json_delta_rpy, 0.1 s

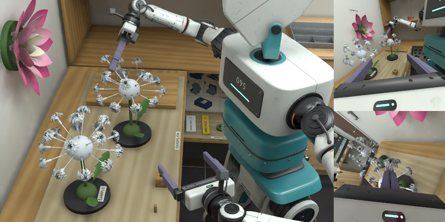R 382 -494 1062, 59 48 -64, -8 -76 -64, 1. L 360 79 1064, -1 -98 -17, -100 1 0, 128. Base. Camera 781 881 1924, -33 -73 -60, -91 41 1

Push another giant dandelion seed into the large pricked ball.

{"right": {"position": {"x": -1.0, "y": 2.0, "z": -1.7}, "grip": 0.00}}
